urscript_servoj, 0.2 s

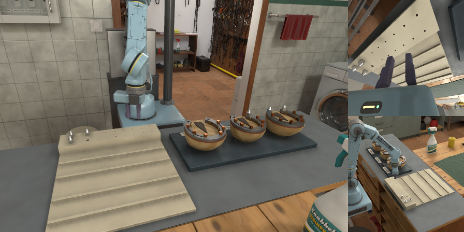R joints 4 9 -9 129 -11 49 -3, 397 -75 115, 0 -1 -100, 41 91 -1, 26. Torso joints 437. Base. Camera 1159 -196 486, -85 30 -44, 31 95 3
servoj([0.0746, 0.1587, -0.1545, 2.2543, -0.1961, 0.8530, -0.0498])
rq_move(164)
set_torso([0.437])
set_base([0.000, 0.000, 0.0000])

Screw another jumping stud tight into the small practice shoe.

servoj([0.1977, 0.1803, -0.1814, 2.2519, -0.1821, 0.8290, -0.3231])
